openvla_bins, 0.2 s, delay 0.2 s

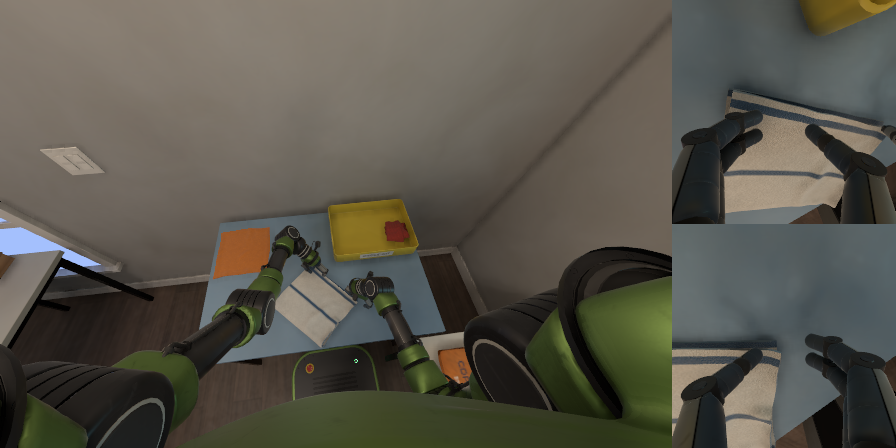R 100 315 940, 8 59 80, 85 38 -37, 46, tips 0 -32 145, 12 31 147, -12 31 147. L -83 211 996, 18 63 76, 87 26 -42, 46, tips 0 32 145, 12 -31 146, -12 -31 146. Base. Head -8 56. Camera 1779, 0 -56 -83

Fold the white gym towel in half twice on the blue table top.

134 134 135 127 129 128 94 128 128 128 128 128 128 128 128 128 127 134 137 129 128 128 93 128 128 128 128 128 128 128 128 128 128 128 128 128 128
